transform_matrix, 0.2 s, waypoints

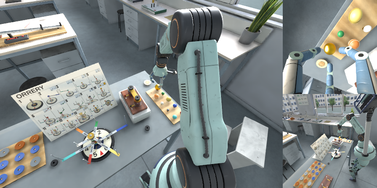R 463 -258 935, 0 -1 -100, -8 100 -1, 56, tips 0 -36 146, 31 18 147, -31 18 146. Base. Camera 34 168 1541, 52 -35 -78, -55 -84 0
matrix: -0.997 -0.083 -0.001 0.463 -0.083 0.997 -0.006 -0.258 0.001 -0.005 -1.000 0.935; gripper: 0.056; thumb: 0.000 -0.036 0.146; index: 0.031 0.018 0.147; middle: -0.031 0.018 0.146
base: 0.000 0.000 0.000

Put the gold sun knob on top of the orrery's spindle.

matrix: -0.997 -0.083 0.000 0.462 -0.083 0.997 -0.006 -0.258 0.001 -0.006 -1.000 0.903
